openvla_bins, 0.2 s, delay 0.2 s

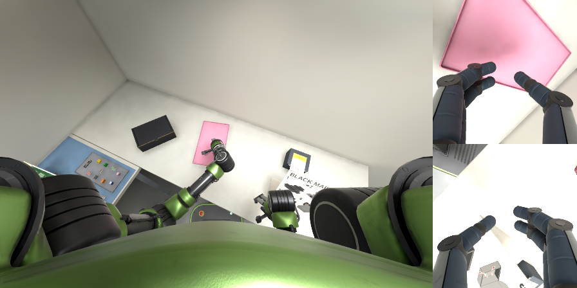R 214 293 727, -17 16 97, -47 -88 6, 25, tips 0 -22 146, 12 20 146, -12 20 147. L -7 30 884, -11 10 99, -26 -96 7, 26, tips 0 22 145, 12 -21 147, -12 -21 146. Base. Head 0 63. Camera 903, 0 -46 -89

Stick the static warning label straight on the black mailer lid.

127 128 128 128 128 128 51 128 128 128 128 128 128 128 128 128 127 128 128 128 128 128 52 128 128 128 128 128 128 128 128 128 127 126 128 128 128
